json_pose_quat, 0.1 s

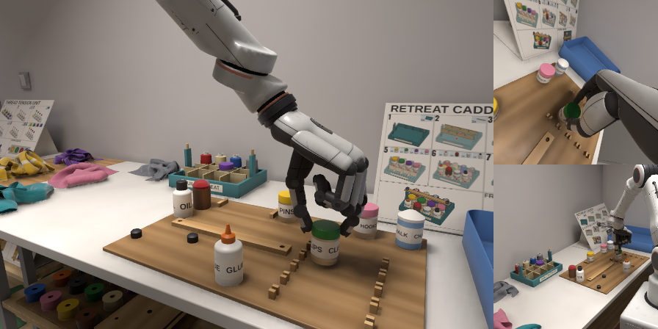R 479 -505 80, 0 0 -100, 13 -99 0, 22, tips 21 36 176, 22 98 178, 9 61 100, -14 57 89, -30 56 80. Base. Camera -17 -573 298, 89 38 -23, 39 -92 -1
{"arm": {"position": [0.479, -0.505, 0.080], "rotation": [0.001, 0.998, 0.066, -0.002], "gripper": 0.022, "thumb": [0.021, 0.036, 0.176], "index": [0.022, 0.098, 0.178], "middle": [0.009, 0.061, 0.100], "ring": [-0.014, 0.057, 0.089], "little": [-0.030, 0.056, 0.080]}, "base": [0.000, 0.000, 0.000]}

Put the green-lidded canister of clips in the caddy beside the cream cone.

{"arm": {"position": [0.485, -0.497, 0.111], "gripper": 0.007, "thumb": [0.023, 0.054, 0.172], "index": [0.024, 0.081, 0.174], "middle": [0.009, 0.061, 0.096], "ring": [-0.015, 0.057, 0.085], "little": [-0.029, 0.057, 0.077]}}
